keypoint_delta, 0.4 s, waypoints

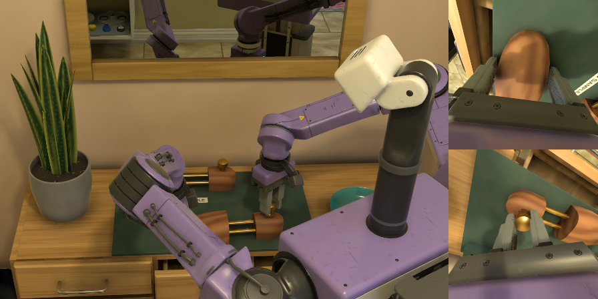R 140 1084 1306, -1 100 0, -75 0 -66, 26. L -56 1148 1279, 26 97 4, -14 0 99, 85. Base. Camera 1173, 2 58 82, 100 -3 0

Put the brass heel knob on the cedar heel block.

R500507500481500484518501517 L500500500501501490499500510 B500500500
